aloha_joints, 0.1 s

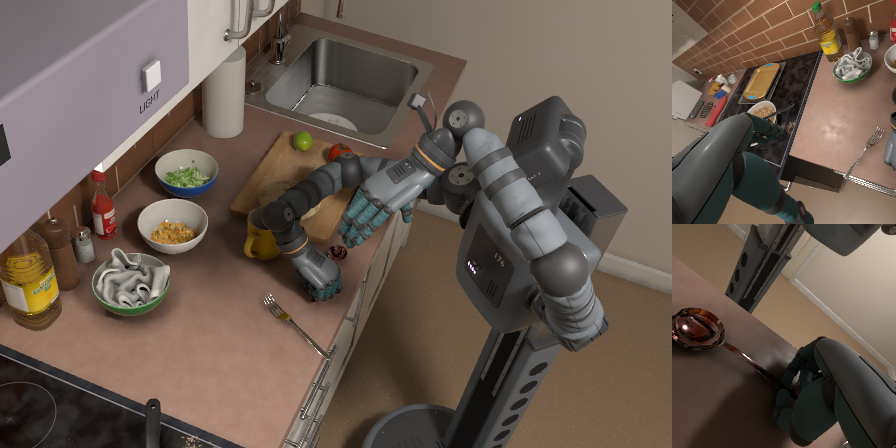R joints 65 51 -62 91 112 -103 -94, 369 -195 -5, 0 0 -100, -71 71 0, 0, tips 18 35 105, 19 56 107, 6 44 72, -10 40 64, -21 40 57. L joints 144 11 -85 77 104 -102 67, 383 -19 366, 0 0 -100, -100 0 0, 96, tips 15 12 123, 21 -106 124, 4 -106 125, -13 -107 122, -28 -104 102. Torso joints 701. Camera 868 664 1116, -38 -63 -68, -90 41 12
[2.510, 0.199, -1.484, 1.336, 1.821, -1.775, 1.177, 1.00, 0.015, 0.012, 0.123, 0.021, -0.106, 0.124, 0.004, -0.106, 0.125, -0.013, -0.107, 0.122, -0.028, -0.104, 0.102, 1.132, 0.896, -1.080, 1.581, 1.949, -1.790, -1.640, 0.00, 0.018, 0.035, 0.105, 0.019, 0.056, 0.107, 0.006, 0.044, 0.072, -0.010, 0.040, 0.064, -0.021, 0.040, 0.057, 0.701]

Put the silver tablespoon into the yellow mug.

[2.511, 0.198, -1.483, 1.333, 1.822, -1.777, 1.176, 1.00, 0.015, 0.012, 0.123, 0.021, -0.106, 0.124, 0.004, -0.106, 0.125, -0.013, -0.107, 0.122, -0.028, -0.104, 0.102, 1.130, 0.897, -1.081, 1.582, 1.948, -1.788, -1.642, 0.00, 0.018, 0.038, 0.104, 0.019, 0.053, 0.107, 0.006, 0.044, 0.069, -0.010, 0.040, 0.061, -0.021, 0.039, 0.055, 0.701]
